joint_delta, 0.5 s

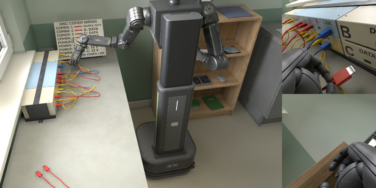R joints -45 8 -6 128 -53 23 41, 336 -105 936, 83 27 -49, 37 40 84, 13, tips 14 21 90, 14 57 91, 6 37 62, -9 34 55, -18 32 51. L joints 37 4 74 77 -76 -72 102, 299 646 842, 9 39 -92, 93 -35 -6, 0, tips 14 -32 91, 16 -44 93, 5 -37 53, -9 -36 47, -18 -35 43. Torso joints 785. Base. Camera -1306 470 1783, 77 -16 -62, -20 -98 1

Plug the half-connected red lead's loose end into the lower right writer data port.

R500500500499500501500501i500500500m500500500r500500500l500500500 L604599600283329477711500t503484490i504516488r500501501l500500500
